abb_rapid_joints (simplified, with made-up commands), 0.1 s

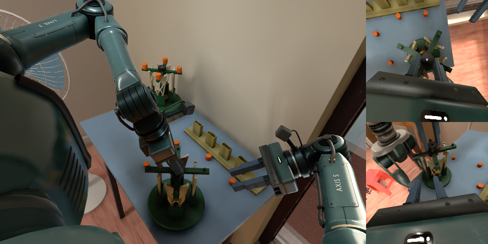R joints 66 28 -70 60 -55 105 -104, 442 -109 983, -66 56 -50, 65 76 0, 32. L joints 96 23 -105 129 -117 73 86, 354 12 990, 34 -17 -92, -44 -90 0, 32. Torso joints 453. Base. Camera 120 -270 1430, 51 58 -64, 77 -63 4
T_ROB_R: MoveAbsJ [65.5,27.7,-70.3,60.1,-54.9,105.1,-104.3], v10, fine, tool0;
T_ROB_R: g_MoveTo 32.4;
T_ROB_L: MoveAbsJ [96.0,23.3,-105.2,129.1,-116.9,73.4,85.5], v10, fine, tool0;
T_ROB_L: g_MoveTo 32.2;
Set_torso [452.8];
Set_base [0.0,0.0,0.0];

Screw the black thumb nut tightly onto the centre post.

T_ROB_L: MoveAbsJ [95.3,23.2,-105.7,128.9,-118.0,73.2,85.7], v50, fine, tool0;
T_ROB_L: g_MoveTo 23.3;
Set_base [0.0,-0.1,0.0];
